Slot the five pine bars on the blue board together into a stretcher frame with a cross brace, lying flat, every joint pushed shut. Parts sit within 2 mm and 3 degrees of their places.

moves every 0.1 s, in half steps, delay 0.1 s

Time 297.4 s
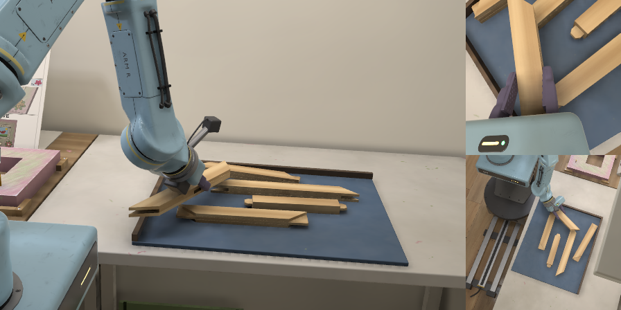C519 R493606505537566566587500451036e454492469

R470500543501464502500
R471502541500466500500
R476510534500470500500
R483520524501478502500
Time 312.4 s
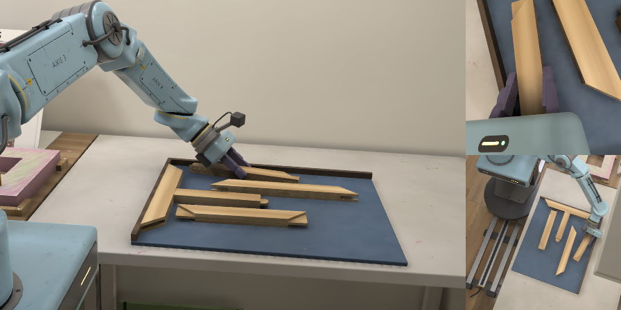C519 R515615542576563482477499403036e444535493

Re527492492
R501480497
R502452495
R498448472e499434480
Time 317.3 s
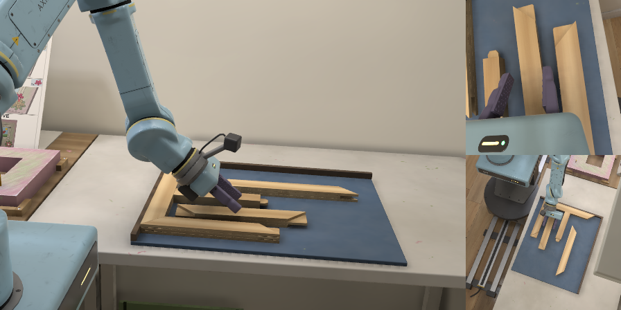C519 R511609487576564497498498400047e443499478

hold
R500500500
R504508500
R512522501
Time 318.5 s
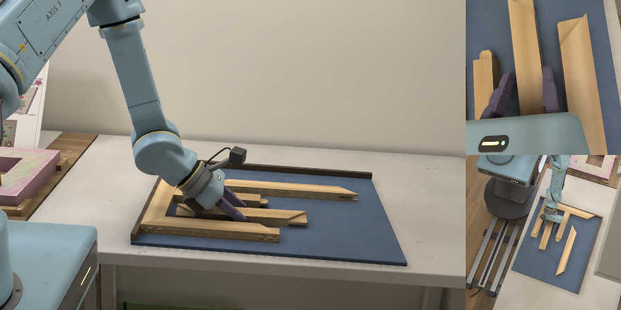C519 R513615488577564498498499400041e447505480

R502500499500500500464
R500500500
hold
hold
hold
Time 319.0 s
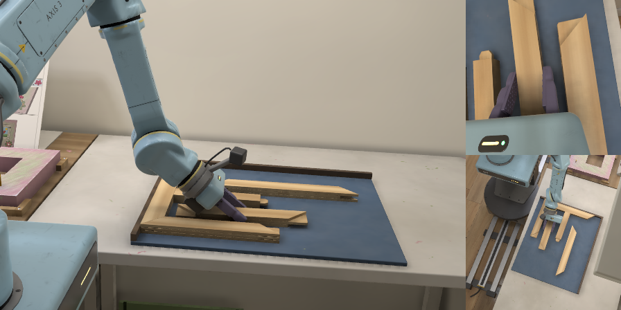C519 R513615488577564498498499400036e447505480

R499468503
R500442513
R501452548
R506480586500502500500
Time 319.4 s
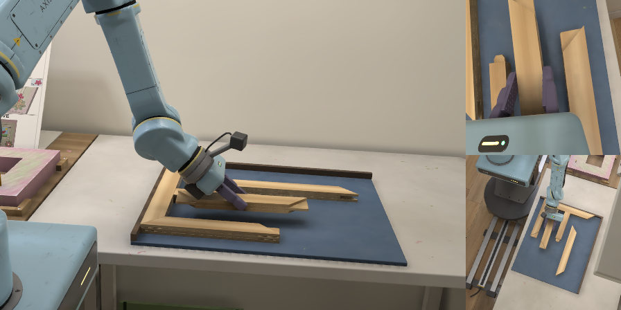C519 R513607490577564498498499400036e445500478

R504494607
R505496608500502500500
R505498608500502500500
R504500607500502500500
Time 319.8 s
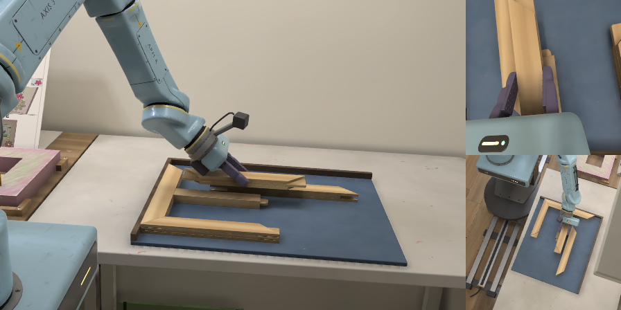C519 R514606513577564496496499400036e443504481

R504502607500502500500
R505506599
R503524572
R499540540
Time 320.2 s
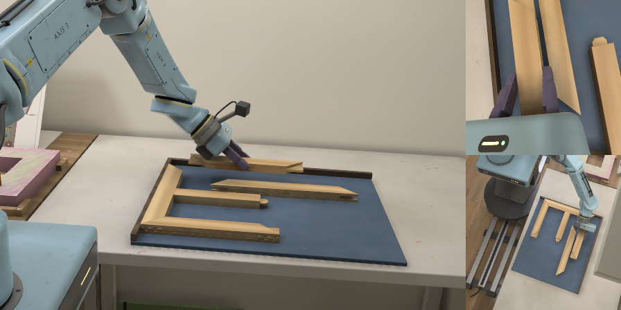C519 R515607535576564495494499400036e448515485

R501530515500500500500
hold
R500500500
hold
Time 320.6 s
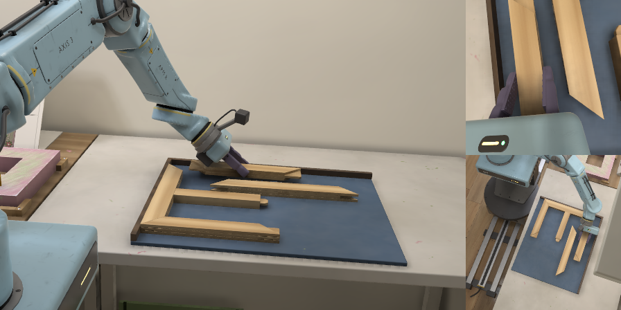C519 R515612539576564495494499400036e449523488

R500502500
R493512499
R484520499
R479516501
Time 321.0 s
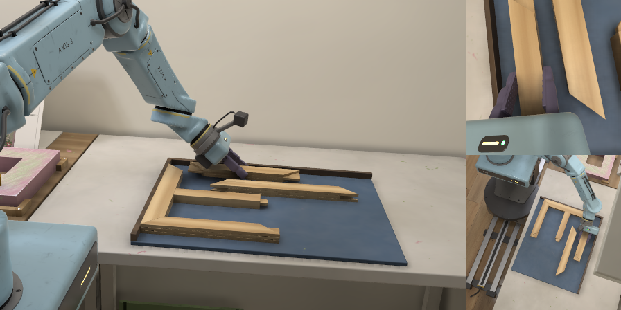C519 R514614538576565495494499400036e449523488

R479506501
R476502500
R471502500
R470502501
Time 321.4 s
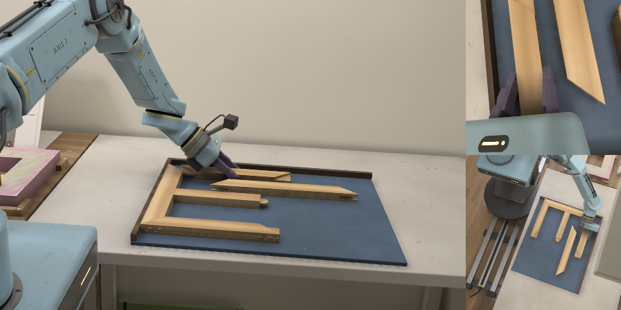C519 R509615539577564495494499400036e445524489

R470502501
R476502500
R483500501
hold
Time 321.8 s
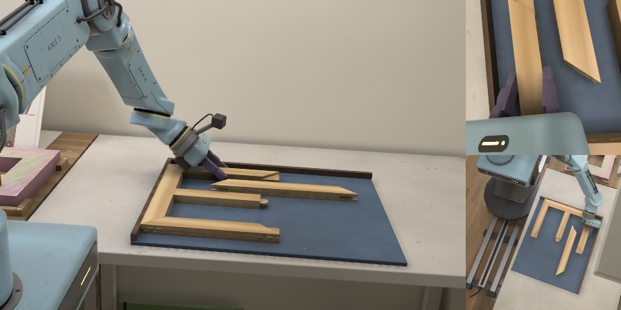C519 R504615539577564495494499400036e441523490

hold
R498502501500500500510
R498502501500500500505
hold
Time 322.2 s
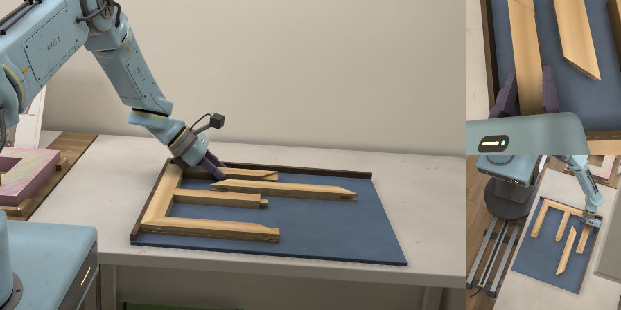C519 R503615539577564495494499400040e441523490

R502498499
R501494497
R496472497
R498450492500500500503
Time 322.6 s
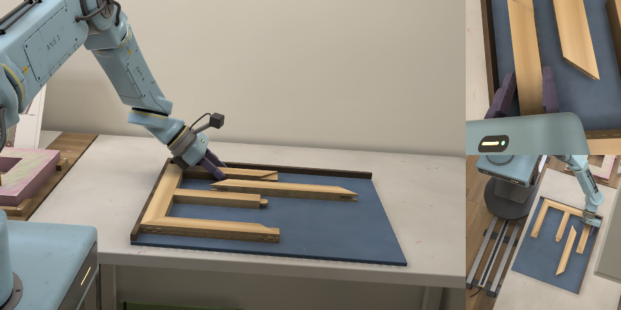C519 R503614539577564495494499400041e441522490

R526452470
R559470447500498500505
R579486433499498498500
R577498434499498498500
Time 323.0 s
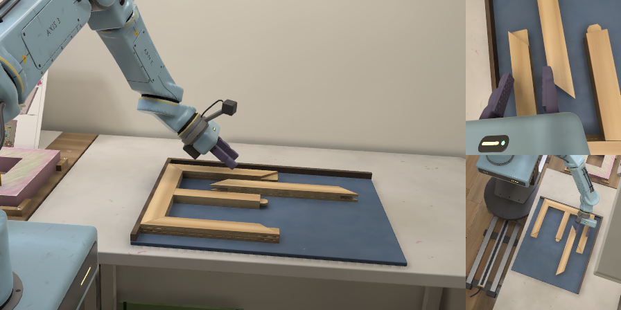C519 R511605531577564496495499400046e443513486

R566514448
R552526469
R529520486
R509508496
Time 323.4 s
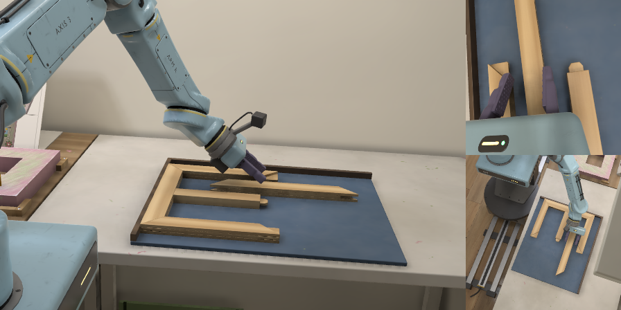C519 R524609521577564496496498400046e450512483

hold
hold
R507514501
R512526501
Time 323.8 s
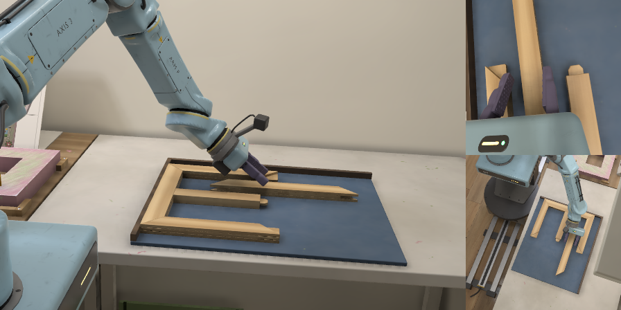C519 R525609521577563496496499400046e451513484

R511528504
R507520505
R504510505
hold
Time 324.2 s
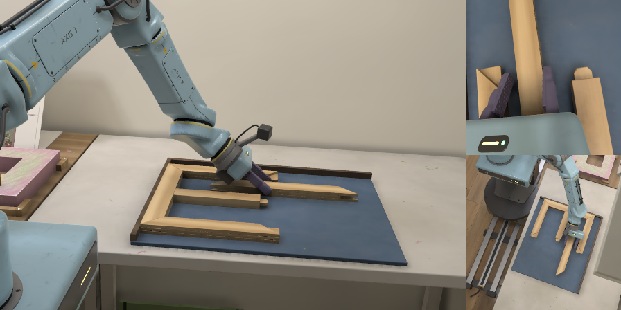C519 R527615522577563496496498400046e453518485

hold
R500500500502498499460
R500500500502498499460
R498500501500500500460
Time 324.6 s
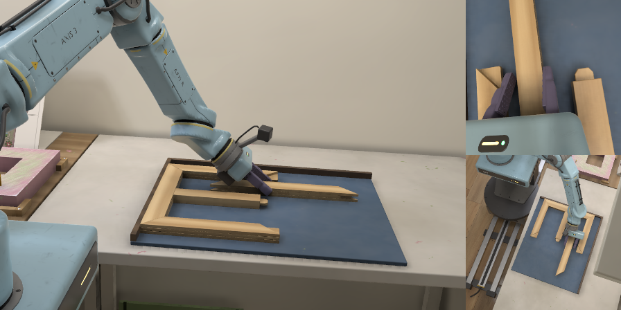C519 R527615522577563497497499400037e453518485

R500500500498500501490
R500500500500500500490
R500500500500500500490
hold
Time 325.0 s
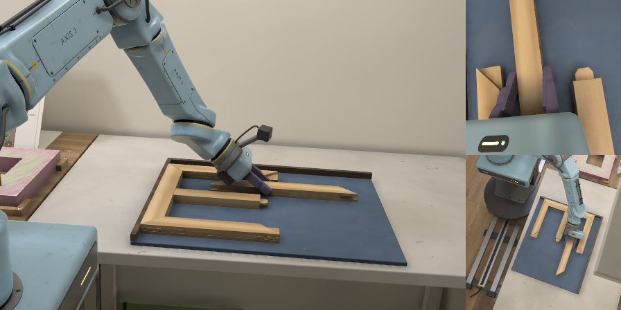C519 R527615522577563497497499400036e453518485

hold
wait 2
R503468501
R510438506501496502500
R534438526500486509500
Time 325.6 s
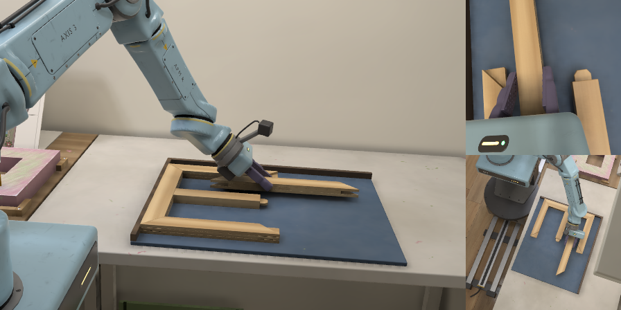C519 R527610522577563497497499400036e453516485

R563456548498476514500
R577466554499470516500
R575468551501468515500
R566474540499466512500
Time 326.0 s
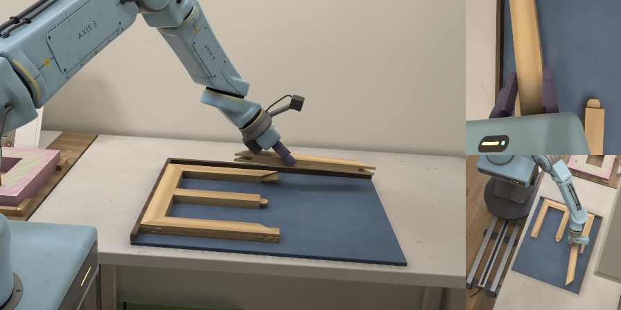C519 R540601532570571510515498401036e465511477

R556480529498464510500
R543486515499462507500
R533492500500462504500
R521498488501462502500
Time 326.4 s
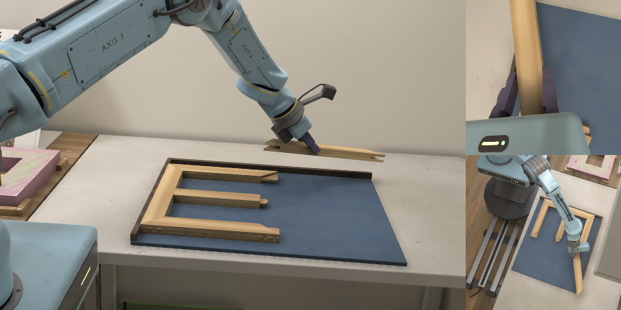C519 R551597537560576526541499409036e481513468

R511502481500462500500
R504504471501462497500
R498508468503464496500
R493510468504470498500
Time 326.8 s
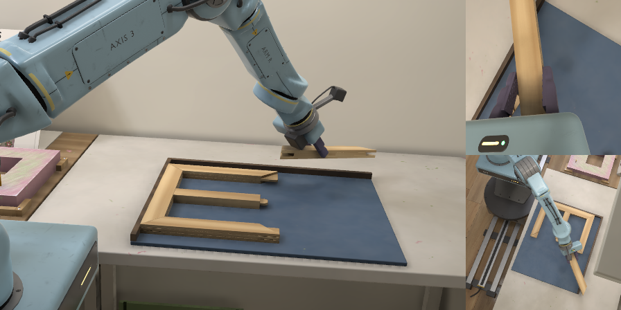C519 R553597532550575543566499425036e488509459

R491510471504476498500
R490508474504478498500
R490506469503474496500
R489510454505468496500
